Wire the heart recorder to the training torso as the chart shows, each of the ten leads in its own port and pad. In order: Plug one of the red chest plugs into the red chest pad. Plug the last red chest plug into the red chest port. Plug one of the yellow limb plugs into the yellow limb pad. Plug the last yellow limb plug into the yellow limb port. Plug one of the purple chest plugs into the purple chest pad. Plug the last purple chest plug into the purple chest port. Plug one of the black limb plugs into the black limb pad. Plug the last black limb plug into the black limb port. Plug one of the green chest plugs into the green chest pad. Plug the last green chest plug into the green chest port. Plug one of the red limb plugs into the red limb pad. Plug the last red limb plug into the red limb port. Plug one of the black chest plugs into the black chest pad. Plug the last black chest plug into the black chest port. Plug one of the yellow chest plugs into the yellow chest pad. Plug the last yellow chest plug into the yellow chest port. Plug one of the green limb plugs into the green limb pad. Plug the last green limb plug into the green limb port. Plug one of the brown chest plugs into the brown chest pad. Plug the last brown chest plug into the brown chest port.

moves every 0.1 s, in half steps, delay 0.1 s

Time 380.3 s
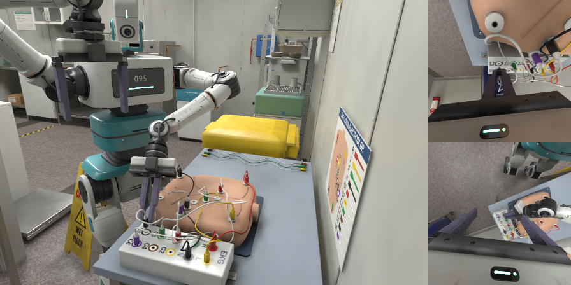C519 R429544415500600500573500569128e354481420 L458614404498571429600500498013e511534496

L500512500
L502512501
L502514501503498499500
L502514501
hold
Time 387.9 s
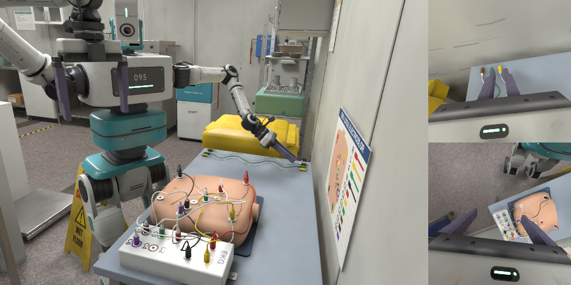C519 R429544415500600500573500569128e354480420 L597622540579557476471500404024e517536610

L552524483502498501500
L530528491
L508532498500498500500
L500528500e504514488
L499522502e503512495
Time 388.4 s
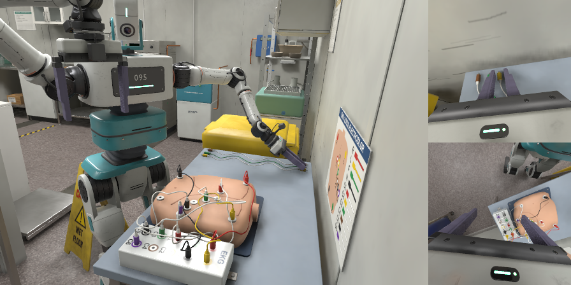C519 R429544415500600500573500569128e354480420 L606630537579557477472500404024e525538599

L497512501e503504495
L501502498
hold
hold
L502502501500500500475
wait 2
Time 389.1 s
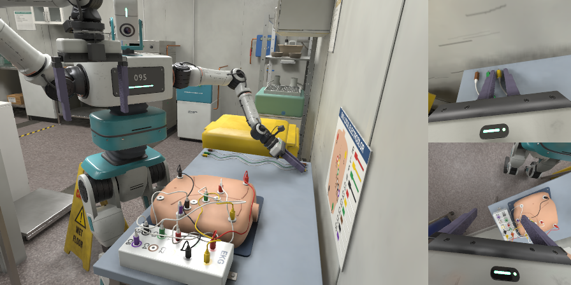C519 R429544415500600500573500569128e354480420 L606632537579557477472500404024e526540598

hold
hold
hold
L502486501501498503500
L500456500502496505500
L497424494502490510500
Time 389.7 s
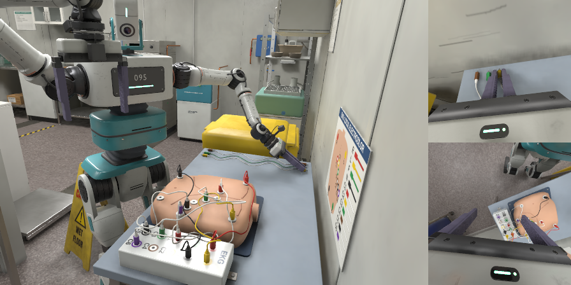C519 R429544415500600500573500569128e354480420 L606631537578558478473500404013e525539599

L491406488505484516500
L479402480506480523500
L468406471504480527500
L457414461504478527500
L449420452504478527500
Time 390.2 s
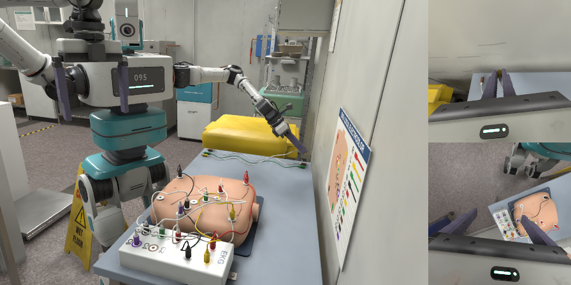C519 R429544415500600500573500569128e354480420 L601606533570571491487499401013e522535603

L439430445503478529500
L431442438501476528500e538470430
L428452432499476527500e538464421
L423462427498476529500
L418474424497476530500
